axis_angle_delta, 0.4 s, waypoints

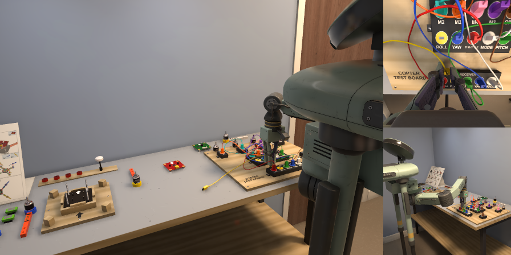R 623 -149 56, 0 0 -100, -1 -100 0, 13. Base. Camera -170 516 539, 88 -35 -31, -39 -92 -5

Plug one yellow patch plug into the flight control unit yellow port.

position: 0.2 0.0 3.6; gripper: 0.7
base: 0.0 0.0 0.0
